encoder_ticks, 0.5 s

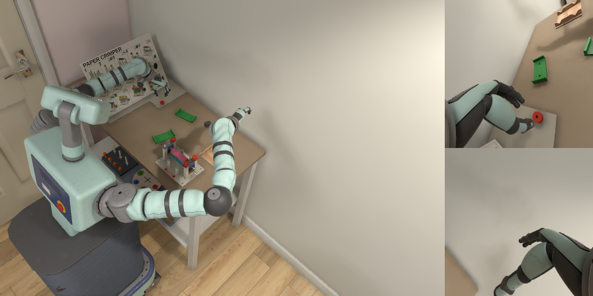R joints 107 81 -84 105 -140 50 -130, 648 -238 313, 47 7 -88, 87 13 48, 81, tips 13 -10 103, 18 89 104, 3 90 105. L joints 63 47 -28 61 97 -80 -4, 674 289 75, -1 0 -100, -79 61 1, 31, tips 13 -17 105, 20 -61 105, 5 -62 105. Torso joints 196. Base. Camera -184 -788 1363, 50 38 -78, 68 -73 9
3263,2967,1098,3241,458,2622,566,81,13,-10,103,18,89,104,3,90,105,2766,2587,1732,2744,3147,1143,2007,31,13,-17,105,20,-61,105,5,-62,105,196,0,0,2048

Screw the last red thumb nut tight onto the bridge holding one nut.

3263,2967,1098,3241,458,2622,566,81,13,-10,103,18,89,104,3,90,105,2752,2571,1732,2724,3127,1173,1975,32,13,-17,105,20,-61,105,5,-62,105,196,0,0,2048
